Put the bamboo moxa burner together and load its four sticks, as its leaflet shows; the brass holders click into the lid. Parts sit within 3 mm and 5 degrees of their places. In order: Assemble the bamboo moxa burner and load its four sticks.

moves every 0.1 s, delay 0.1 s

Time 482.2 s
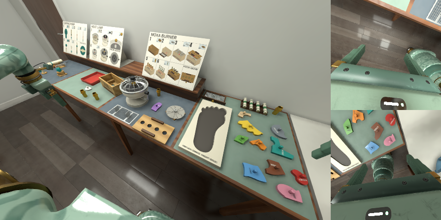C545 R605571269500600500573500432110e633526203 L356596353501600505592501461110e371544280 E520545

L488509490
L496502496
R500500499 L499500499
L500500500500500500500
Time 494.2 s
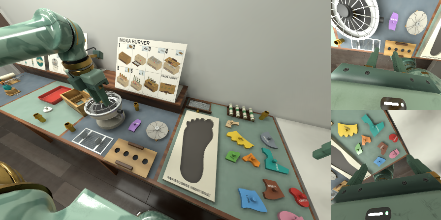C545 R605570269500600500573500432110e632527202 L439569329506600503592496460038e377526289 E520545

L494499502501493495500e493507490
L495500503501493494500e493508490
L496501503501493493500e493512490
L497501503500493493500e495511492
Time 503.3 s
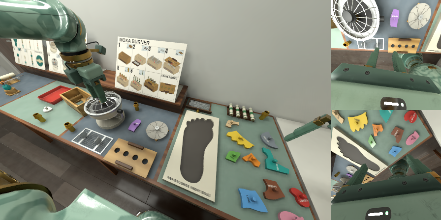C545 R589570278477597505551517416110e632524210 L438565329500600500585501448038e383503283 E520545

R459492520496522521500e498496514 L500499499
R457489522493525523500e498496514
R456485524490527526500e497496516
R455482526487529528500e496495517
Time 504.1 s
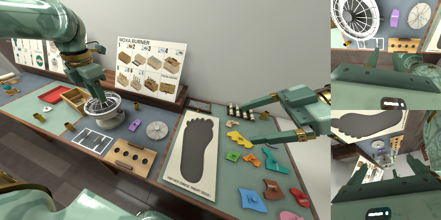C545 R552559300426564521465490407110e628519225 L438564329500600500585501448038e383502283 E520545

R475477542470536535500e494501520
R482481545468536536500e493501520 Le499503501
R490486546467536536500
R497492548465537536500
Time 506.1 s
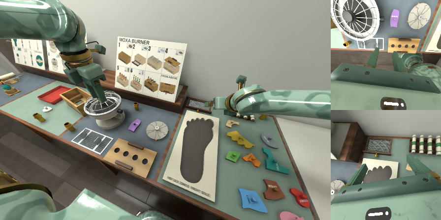C545 R563591347508573568600497492110e607523263 L438564329500600500585500448038e383503283 E520545

R505514487493515503500
R504510490494512502500
R503507492496509502500
R502504494498505501500
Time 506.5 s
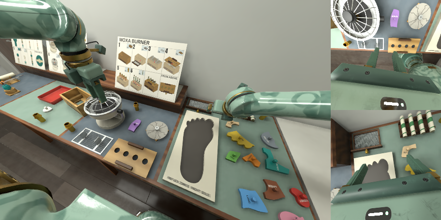C545 R565598342519580557595500468110e603524265 L438564329500600500585500448038e383503283 E520545

R501502497499503500500
R500500499
hold
hold
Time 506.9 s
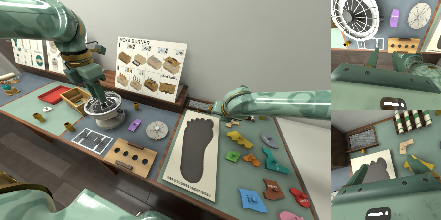C545 R566599341522581554593500462110e603524266 L438564329500600500585500448038e383503283 E520545

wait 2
R493505511500499500497
R486512523500499500460
R480517533500500500460
R476520540500500500460
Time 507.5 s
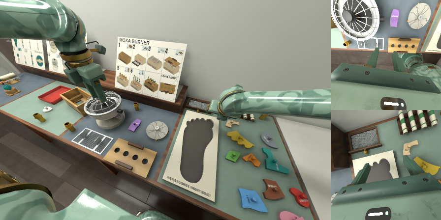C545 R563602346521581554593500463077e599527270 L438564329500600500585501448038e383503283 E520545

R474521542500500500460
R474520540501500500487
R479516532
R486511523
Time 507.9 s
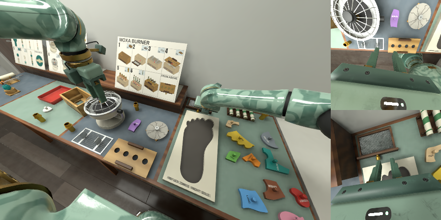C545 R552611363522582553593499463025e581539280 L438564329500600500585501448038e383503283 E520545

R493505512
hold
hold
hold
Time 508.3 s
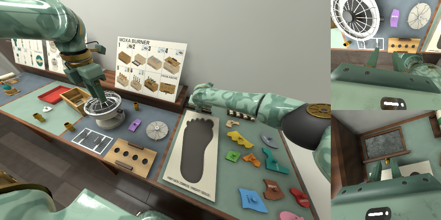C545 R548614369522582554593500463025e573544282 L438564329500600500585500448038e383503283 E520545

R501506504500499500500
R502513507499498500500
R502518505
R501519501
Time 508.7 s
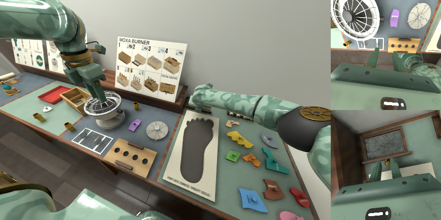C545 R549617371521582553593499464025e571547282 L438564329500600500585500448038e383503283 E520545

R500516499
R500511499
R500505500
hold
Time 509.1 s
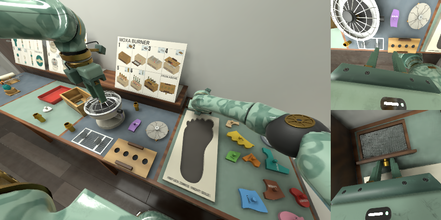C545 R549624372521582553593499464025e569552282 L438564329500600500585500448038e383503283 E520545

hold
R500500499500500501475
hold
hold
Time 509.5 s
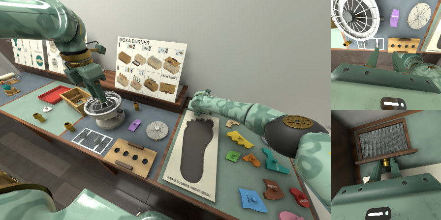C545 R549625372520582553593500464015e569553282 L438564329500600500585500448038e383503283 E520545

hold
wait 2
R500488497
R500476493e513478500
R501466485500502499500e520468497
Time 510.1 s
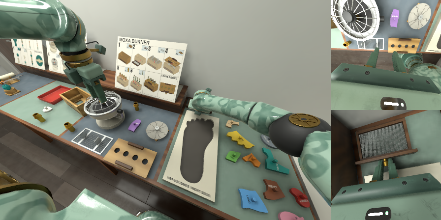C545 R549622371520582554594500465014e570551282 L438564329500600500585500448038e383503283 E520545

R501460477500503499500e524463495
R502458473500504500500e523460493
R502458472500504500500e520462491
R501459469500504500500
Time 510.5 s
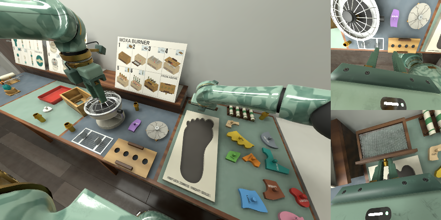C545 R550605361523581553592500460014e580536280 L438565329500600500585500448038e383503283 E520545

R501463465499504500500
R502469460499504500500
R502475456500504499500
R502479453500504499500
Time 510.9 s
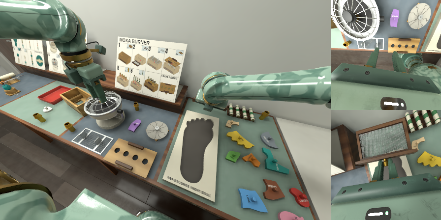C545 R550590345525581552590501455014e588521274 L438565329500600500585500448038e383503283 E520545

R502481452499504500500
R501478454499504500500
R501474456499504500500
R502471459499504499500
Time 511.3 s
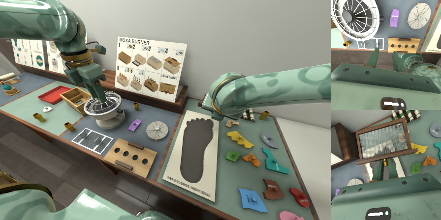C545 R551581325528581551587501451014e594508266 L438565329500600500585500448038e383503283 E520545

R502471463500504499500
R501477471500504500500
R501484480
R500491489
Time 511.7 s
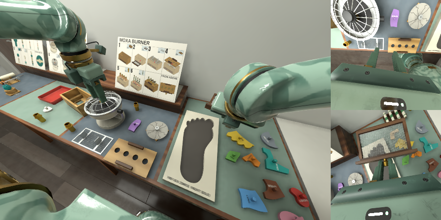C545 R551570311531581550584501446014e595496257 L438565329500600500585500448038e383503283 E520545

hold
hold
R500499500
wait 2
R500499499
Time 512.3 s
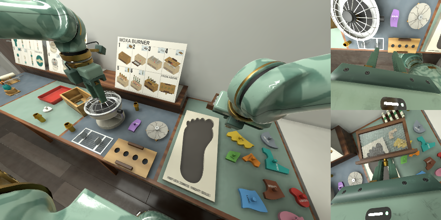C545 R551568309531581549584501446014e595494255 L438565329500600500585500448038e383503283 E520545

R500498499
hold
hold
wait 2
B500503500
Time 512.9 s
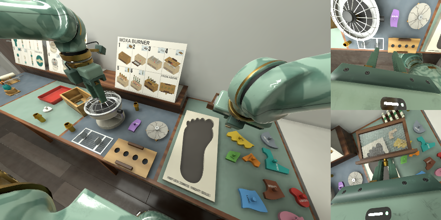C545 R551568309531581549584501446014e595494255 L438565329500600500585500448038e383503283 E520545

B499506500
B498508500
B498511500
B498515500
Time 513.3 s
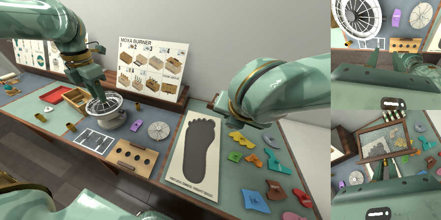C545 R551568309531581549584501446014e596494255 L438565329500600500585500448038e383503283 E520545

B497518500
B497520500
B496523500
B495525500
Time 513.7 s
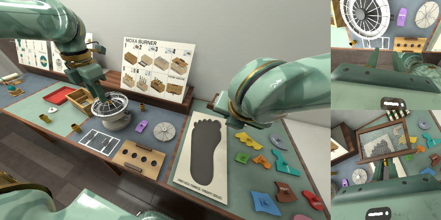C545 R551568309531581549584501446014e596494255 L438564329500600500585500448038e384503283 E520545

B495528500
B495531500
B494533500
B494535500
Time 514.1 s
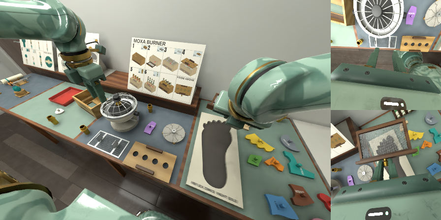C545 R551568309531581549584501446014e597494254 L438565329500600500585500448038e385503283 E520545

L500499499 B494538500
B493540500
B493542500
B493543500
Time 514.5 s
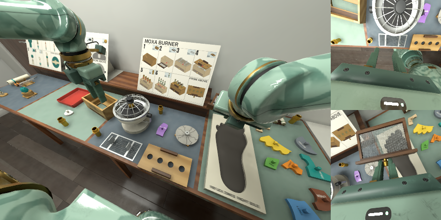C545 R551568309531581549584501446014e597494254 L438565329500600500585500448038e385503283 E520545

B492544500
B492547499
B492549499
B491549500
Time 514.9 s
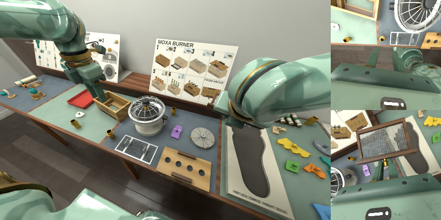C545 R551568309531581549584501446014e598494255 L438564329500600500585500448038e385503283 E520545

B491551500
B491552500
B491553500
B491552500
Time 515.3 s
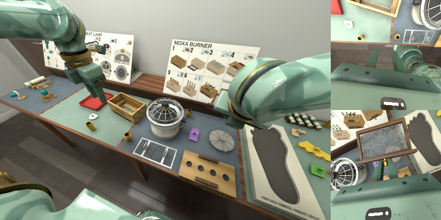C545 R551568309531581549584501446014e598494254 L438564329500600500585500448038e386503283 E520545

B491553500
B491554500
B491554500
B491555500
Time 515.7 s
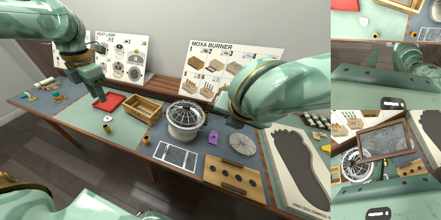C545 R551568309531581549584501446014e598494254 L438564329500600500585500448038e386503283 E520545

B491553500
B490553500
B490554500
B491553500
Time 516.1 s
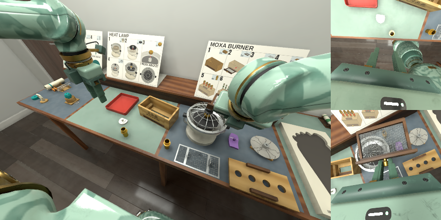C545 R551568309531581549584501446014e598494254 L438564329499600500585501448038e385503283 E520545

B492551500
B492550500
B491551499
B491549500
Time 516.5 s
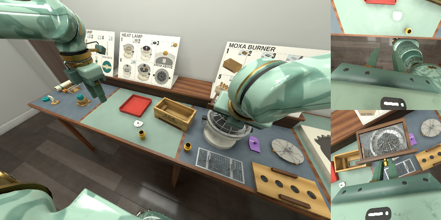C545 R551568309531581549584501446014e598494254 L438564329500600500585500448038e385503283 E520545

B492547500
B493545500
B492544500
B493541500
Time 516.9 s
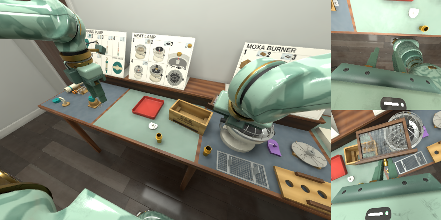C545 R551568309531581549584501446014e597494254 L438565329500600500585500448038e385503283 E520545

B493540500
R501500500 B493538500
B494536500
B495534500
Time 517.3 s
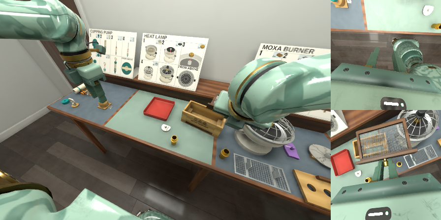C545 R551568309531581549584501446014e597494254 L438565329500600500585500448038e385503283 E520545

B495531500
B495528500
B495525499
B496524500
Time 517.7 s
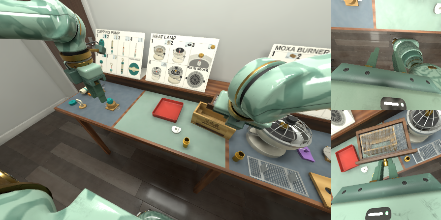C545 R551568309531581549584500446014e597494255 L438565329500600500585500448038e384503283 E520545

B497521500
B497518500
B497515500
B498512500
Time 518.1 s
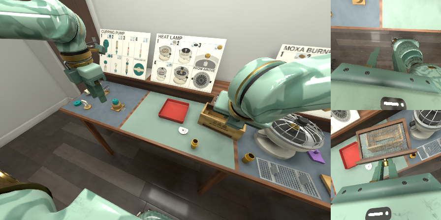C545 R551568309531581549584500446014e596494255 L438565329500600500585500448038e384503283 E520545

B498509500
B499506500
B500503500
hold
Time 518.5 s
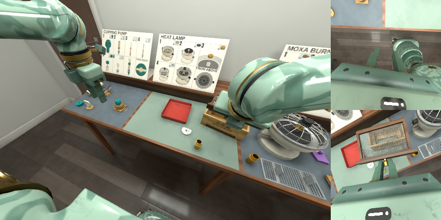C545 R551568309531581549584501446014e595494255 L438565329500600500585500448038e383503283 E520545

hold
hold
hold
E498500
E483500
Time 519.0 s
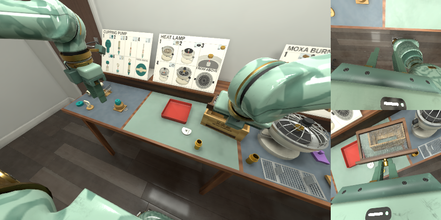C545 R551568309531581549584501446014e595494255 L438565329500600500585500448038e383503283 E520545

E454500
E420500
E390500
E372500
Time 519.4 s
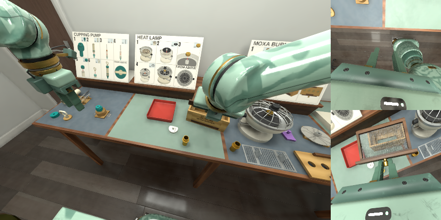C545 R532568319519581555594501466014e587494275 L418565313500600500595500468038e374503256 E508545

E369500
E382500
E408500
E444500
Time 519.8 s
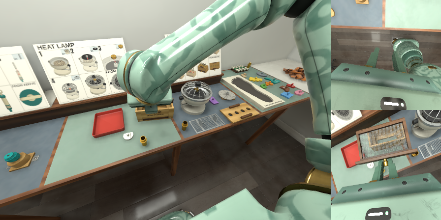C545 R481568323488581557598501520014e550494314 L386565259500600500598500522038e378503187 E476545

hold
hold
hold
hold
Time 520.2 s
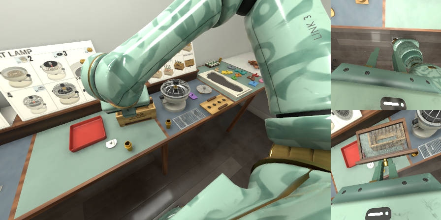C545 R468568319480581555594501533014e538494320 L383565242500600500594500535038e385503170 E468545

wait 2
R501513499
R502528499
R502540499
R502547498
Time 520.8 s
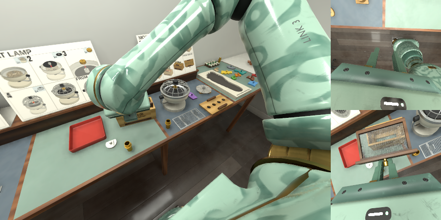C545 R468574319480581555594500533014e535496322 L383565242500600500594500535038e385503170 E468545

R502552497
R502552498499500500500
R502550499
R501546499e486540509
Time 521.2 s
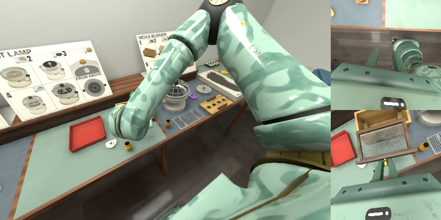C545 R469597319481582554594500533014e526509326 L383565242500600500594500535038e385503170 E468545

R501541498500499500500e495546512
R501535498e501548511
R501529499e504543508
R501524499e506537506
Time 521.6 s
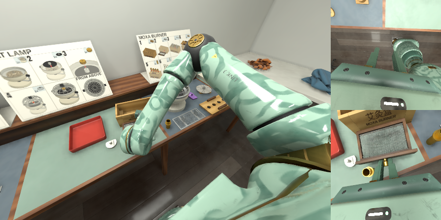C545 R469615318481582554594500534014e523529330 L383565242500600500594500535038e385503170 E468545

R501512499
R501504499
hold
hold
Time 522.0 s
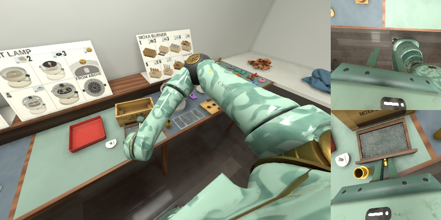C545 R470622318480582554594500534014e524538332 L383564242500600500594500535038e385503170 E468545

R500499508501501500500e508507503
R500499515e515513505
R500500514501500501500e513509504
R499500511501500501500e507503502
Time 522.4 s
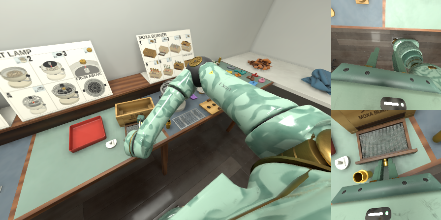C545 R469622321481582555594500533014e527541333 L383565242500600500594500535038e385503170 E468545

R497499510e503501501
R496498509
R496499510
R496499512
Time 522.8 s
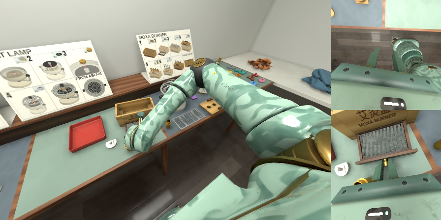C545 R468622325481581555594500533014e530542334 L383564242500600500594500535038e385503170 E468545

R495499517
R492499524
R491499527
R491499527
